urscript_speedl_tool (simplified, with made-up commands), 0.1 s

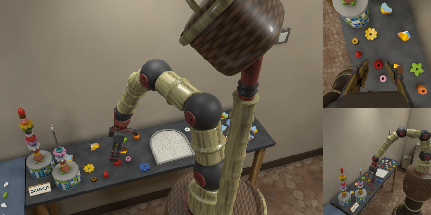R -251 1226 1104, -25 97 -2, -7 0 100, 56. Base. Camera 2047, -1 64 77, 100 1 0

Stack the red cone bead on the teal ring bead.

speedl(in_tool([-0.036, 0.022, 0.058, 0.09, 0.01, -0.19]), a=5)
rq_move(148)
set_base([0.000, 0.000, 0.00])
